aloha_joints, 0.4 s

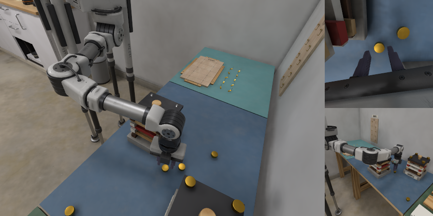R joints 56 87 -95 86 -92 85 -92, 796 -121 54, 0 0 -100, 83 55 0, 39. Torso joints 654. Base. Camera 985 -347 613, -52 51 -69, 66 75 6
[0.969, 1.520, -1.662, 1.508, -1.612, 1.480, -1.613, 0.35, 0.654, 0.000, 0.000, 0.000]

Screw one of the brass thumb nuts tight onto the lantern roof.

[0.962, 1.479, -1.702, 1.484, -1.648, 1.436, -1.622, 0.35, 0.654, 0.000, 0.000, 0.000]
